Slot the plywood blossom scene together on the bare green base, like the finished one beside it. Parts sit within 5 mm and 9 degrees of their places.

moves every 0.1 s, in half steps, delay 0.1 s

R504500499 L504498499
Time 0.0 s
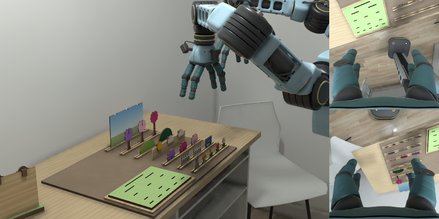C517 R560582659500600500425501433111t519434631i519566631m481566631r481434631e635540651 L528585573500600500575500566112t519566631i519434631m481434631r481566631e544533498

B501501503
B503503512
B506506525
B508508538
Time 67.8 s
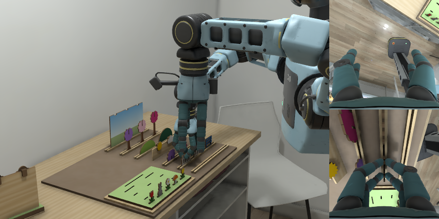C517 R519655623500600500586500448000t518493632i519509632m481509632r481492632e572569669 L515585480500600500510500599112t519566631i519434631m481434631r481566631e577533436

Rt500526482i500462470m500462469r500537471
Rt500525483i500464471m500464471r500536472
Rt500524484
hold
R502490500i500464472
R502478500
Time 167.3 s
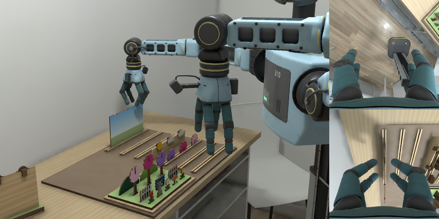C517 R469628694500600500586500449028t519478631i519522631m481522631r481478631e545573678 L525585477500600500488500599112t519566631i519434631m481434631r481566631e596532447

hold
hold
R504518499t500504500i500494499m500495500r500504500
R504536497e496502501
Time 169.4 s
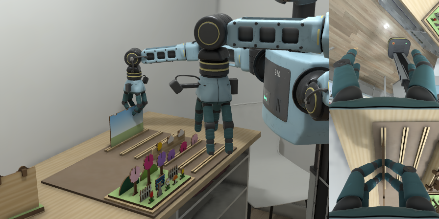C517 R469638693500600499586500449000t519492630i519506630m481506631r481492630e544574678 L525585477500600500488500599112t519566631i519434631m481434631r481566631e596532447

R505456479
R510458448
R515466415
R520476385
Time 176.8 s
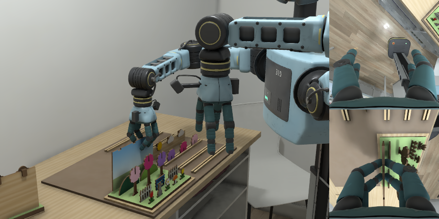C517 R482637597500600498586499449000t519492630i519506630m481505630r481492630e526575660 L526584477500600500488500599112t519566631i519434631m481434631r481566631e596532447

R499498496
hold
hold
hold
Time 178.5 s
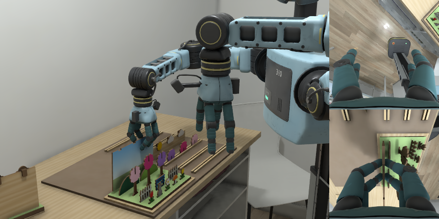C517 R482636597500600499586500449000t519492630i519506630m481505630r481492630e525575659 L526584477500600500488500599112t519566631i519434631m481434631r481566631e596532447

hold
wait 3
R499504492
R499506492500500498500
R499508492
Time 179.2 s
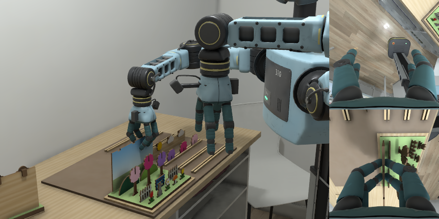C517 R482636596500600499586499449000t519492630i519506630m481505630r481492630e525575659 L525584477500600500488500599112t519566631i519434631m481434631r481566631e596532447

R499512492
R499514492
R499516492
R497516492
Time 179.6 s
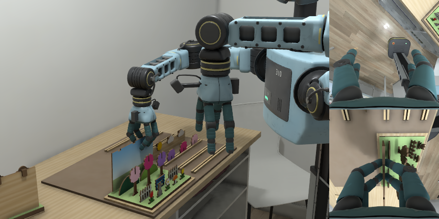C517 R482636596501600499586499449000t519492630i519506630m481505630r481492630e525575659 L526584477500600500488500599112t519566631i519434631m481434631r481566631e596532447

R497516492
hold
hold
hold
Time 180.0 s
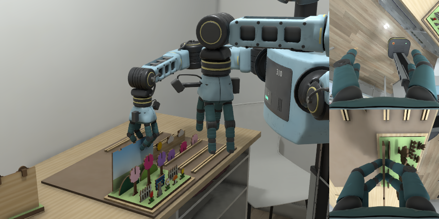C517 R483636597500600499586499449000t519492630i519506630m481505630r481492630e525575659 L526584478500600500488500599112t519566631i519434631m481434631r481566631e595532447

R496508490
R496502490
R496496490
R497494492
R497494492
hold
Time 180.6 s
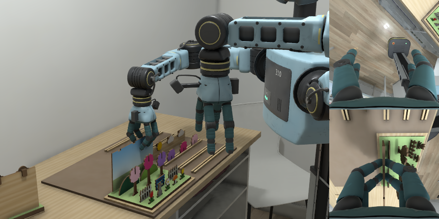C517 R482636596501600499586499449000t519492630i519506630m481505630r481492630e525575659 L525584477500600500488500599112t519566631i519434631m481434631r481566631e596532447

R501502494
R501506496
R499508496500500500500
R499512496
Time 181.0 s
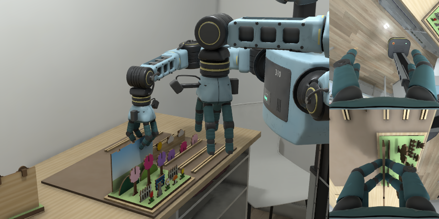C517 R482635596501600499586499449000t519492630i519506630m481505630r481492630e525574659 L525584477500600500488500599112t519566631i519434631m481434631r481566631e596532447

R497514496
R497516496
R497516496498500500500
hold
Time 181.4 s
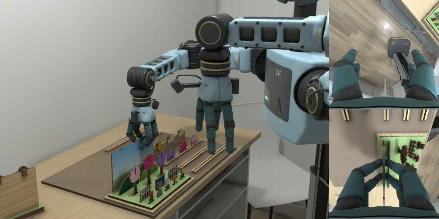C517 R482636596501600499586499449000t519492630i519506630m481505630r481492630e525575659 L526584477500600500488500599112t519566631i519434631m481434631r481566631e595532447

hold
hold
R497506492502500500500
R497502492504500497500
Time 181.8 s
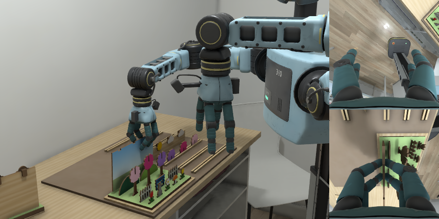C517 R482636597501600498586499449000t519492630i519506630m481505630r481492630e525575659 L526584477500600500488500599112t519566631i519434631m481434631r481566631e595532447

R497498492506500497500
R497494492
R499496494506500497500
R499498494
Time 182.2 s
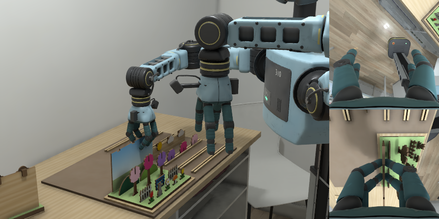C517 R482635596502600500586499449000t519492630i519506630m481505630r481492630e525575658 L525585477500600500488500599112t519566631i519434631m481434631r481566631e596532447

R499502496504500497500
R500504498504500497500
R500508498
R500510498
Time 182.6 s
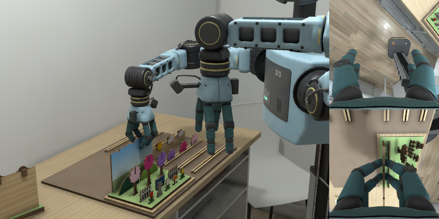C517 R482635596503600502586498449000t519492630i519506630m481505630r481492630e524574657 L525584477500600500488500599112t519566631i519434631m481434631r481566631e596532447

R502512498
R500514498
R500516498500500500500
R500512498498502502500
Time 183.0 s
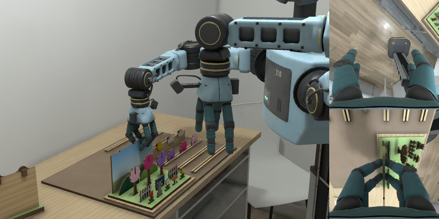C517 R482636596503600502586498449000t519492630i519506630m481505630r481492630e524575657 L525585477500600500488500599112t519566631i519434631m481434631r481566631e596532447

hold
R502508498496500503500
hold
hold
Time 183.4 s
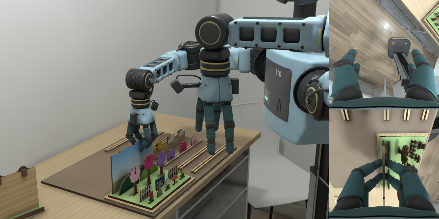C517 R482637596502600501586499449000t519492630i519506630m481505630r481492630e524575657 L526584477500600500488500599112t519566631i519434631m481434631r481566631e596532447

hold
R499502496t500518490i500471481m500472481r500528482
R499500496t500507497i500489495m500489495r500510495
Rt500499500i500501500m500501500r500499500
Rt500497500i500503500m500503500r500497500
R499500496t500496500i500505500m500505500r500496500
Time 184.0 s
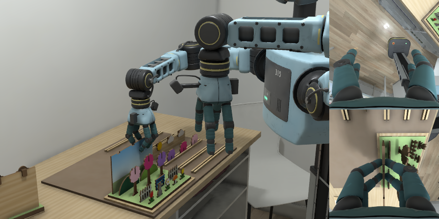C517 R482637596502600500586498449001t519490630i519508631m481507631r481490630e524575658 L525585477500600500488500599112t519566631i519434631m481434631r481566631e596532447

R502496498t500485500i500517499m500517499r500485500
R504486501t500487501i500516500m500516500r500487501
R505474503i500511500m500511500r500491500
R503454504r500497500
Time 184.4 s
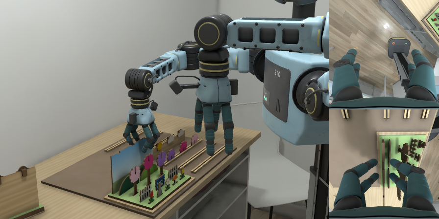C517 R481636595502600501586498449028t519477631i519522631m481522630r481478631e524575658 L525585477500600500488500599112t519566631i519434631m481434631r481566631e596532447

R501438506i500501500
R505432521496500503500
R511436545493500505500
R521454580485500508500
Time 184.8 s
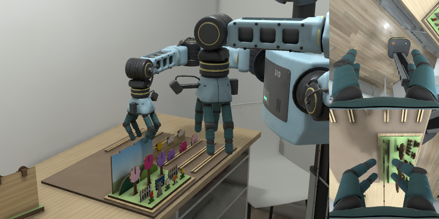C517 R482627597501600500586499449031t519476631i519524631m481524631r481477631e525572659 L525585477500600500488500599112t519566631i519434631m481434631r481566631e596532447

R528474611480502511500
R533496632474502514500
R534514638472502517500
R534534636471500519500
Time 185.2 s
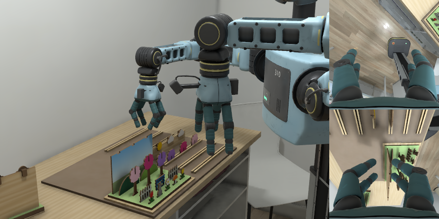C517 R486623613495599488586499448031t519476631i519524631m481524631r481477631e538572673 L525585477500600500488500599112t519566631i519434631m481434631r481566631e596532447

R530554625471500519500
R526576601475500518500
R520592574478502516500
R513588544485502510500
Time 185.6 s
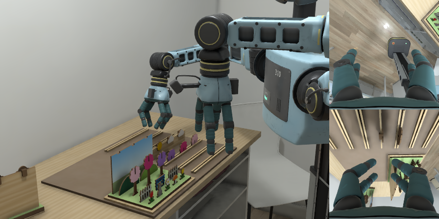C517 R490632631485595473586499449031t519476631i519524631m481524631r481477631e561573686 L525584477500600500488500599112t519566631i519434631m481434631r481566631e596532447

R507572521
R503544508496500503500
R502522502
hold
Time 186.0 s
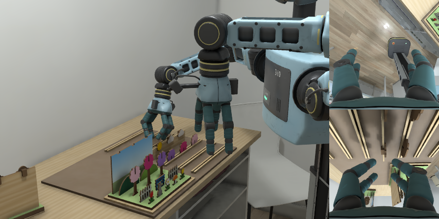C517 R491643635481593468586499448031t519476631i519524631m481524631r481477631e567574687 L525585477500600500488500599112t519566631i519434631m481434631r481566631e596532447

hold
hold
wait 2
R504514501t500505500i500496500m500496500r500504500
R505528503
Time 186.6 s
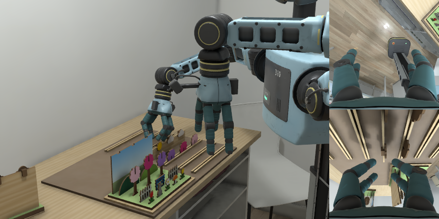C517 R491644635481593468586500448031t519476631i519524631m481524631r481477631e567574687 L525585477500600500488500599112t519566631i519434631m481434631r481566631e596532447

R505538503t500505500i500496500
R504536501t500505500i500496500m500496500r500504500
R504528499t500505500i500496500r500504500
R504520499t500505500i500496500m500496500r500504500
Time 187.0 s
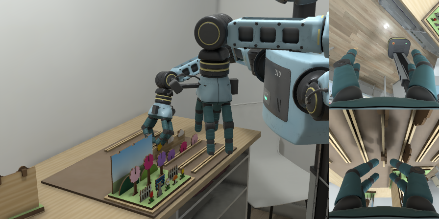C517 R491649635481593468586500448021t519482631i519519631m481520631r481481631e567574687 L525585477500600500488500599112t519566631i519434631m481434631r481566631e596532447

R502512500t500505500i500496500m500496500r500504500
Rt499500500i500496500r500504500
R502502500i500496501m500496501r500504501
Rt500499500i500496501m500496501r500504501
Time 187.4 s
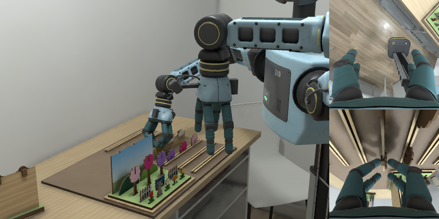C517 R491651635481593468586500448012t519486631i519515631m481515631r481486631e566575687 L525585477500600500488500599112t519566631i519434631m481434631r481566631e596532447

Ri500495500m500496500r500504500
Ri500497500m500495500r500506500
Ri500499500m500495500r500506500
R502498500i500500499m500495500r500505500
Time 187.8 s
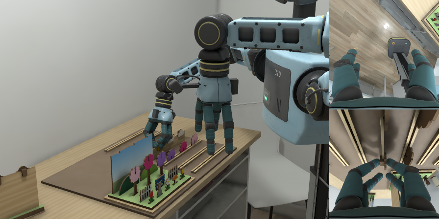C517 R492651635481593468586500448010t519485631i519511632m481511631r481491631e566575687 L525585477500600500488500599112t519566631i519434631m481434631r481566631e596532447

R502488500t500501500i500497499r500502500
R502474500t500511495i500482492m500485492r500515492
R502452500t500521489i500468481m500472481r500528480
R500430498t500528484i500461471m500464471r500536470
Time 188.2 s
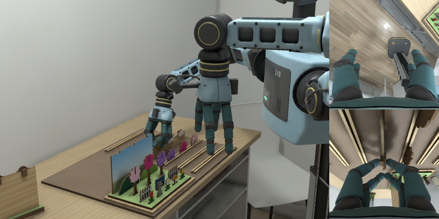C517 R492650635481593468586500448008t519486631i519510631m481507631r481494631e566575687 L525585477500600500488500599112t519566631i519434631m481434631r481566631e596532447

R498404488t500526485r500535471
R496386474t500525486
R489384447
R485394419
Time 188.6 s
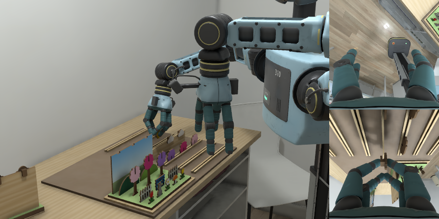C517 R491637634481593468585500448005t519488630i519510631m481505630r481496630e568573687 L525585477500600500488500599112t519566631i519434631m481434631r481566631e596532447

R479416394e423496476 Le498500500
R474438379
R473456371
R473472369
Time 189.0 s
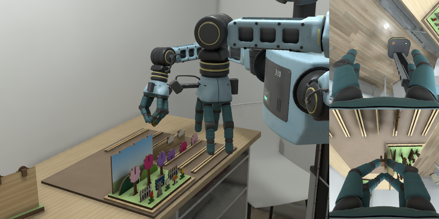C517 R488623620481593468586500448005t519488630i519510631m481505630r481496630e558573685 L525585477500600500488500599112t519566631i519434631m481434631r481566631e596532447

R477488382
R483502404
R490514437
R497522466
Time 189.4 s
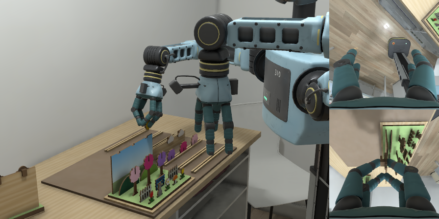C517 R483620601481593469586500448005t519488630i519510631m481505630r481496630e543572677 L525585477500600500488500599112t519566631i519434631m481434631r481566631e596532447

R500518488
hold
R502504502
hold
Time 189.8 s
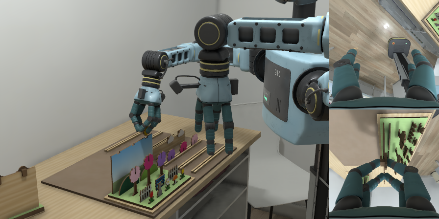C517 R482623597481593468586500448005t519488630i519510631m481505630r481496630e540573675 L525585477500600500488500599112t519566631i519434631m481434631r481566631e596532447

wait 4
Rt500524487i500461470
hold
hold
R502500500498498498500
R503502495493494497500
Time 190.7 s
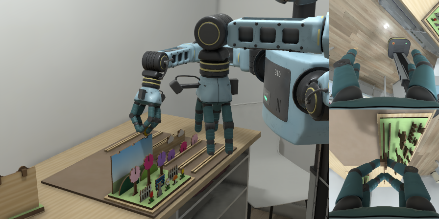C517 R482623597481593468586500448005t519488630i519510631m481505630r481496630e540573675 L525585477500600500488500599112t519566631i519434631m481434631r481566631e596532447

R505506495493494495500
R505510495
R504510497
R500508500
